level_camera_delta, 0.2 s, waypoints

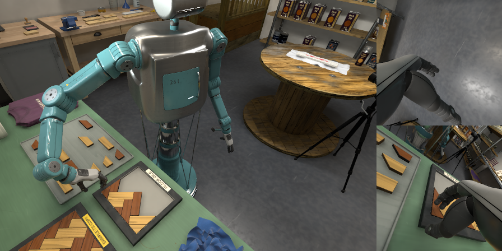R -352 811 494, 1 100 0, 89 -1 45, 48, tips 15 16 125, 24 78 126, 6 78 126. L 350 1105 1058, 2 91 41, -51 -34 79, 96, tips 15 12 123, 21 -106 124, 4 -106 125. Base. Camera 1680, 4 66 75, 100 -7 0

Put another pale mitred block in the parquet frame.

R438500515501483501501t500500500i500500500m500500500 B500500500
